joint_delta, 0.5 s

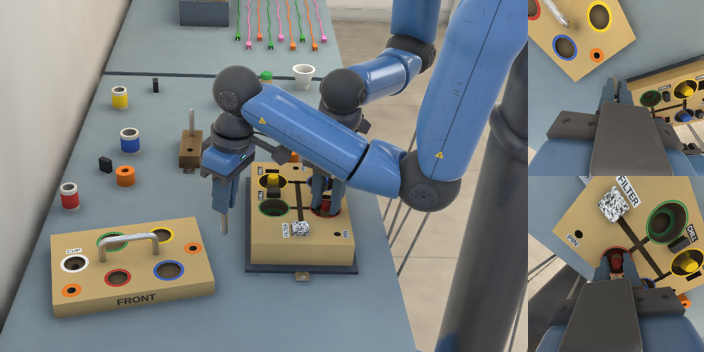R joints -57 -14 119 1 -98 -3, 234 24 68, 5 9 -99, 87 -50 0, 27. L joints -20 0 113 1 -107 -10, 422 89 113, 8 -5 -100, -50 -87 0, 11. Torso joints 795. Base. Camera 398 1070 827, -4 -83 -56, -100 2 4

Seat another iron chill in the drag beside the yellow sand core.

R542514538499449499500 L523420637506461480489 B500500500
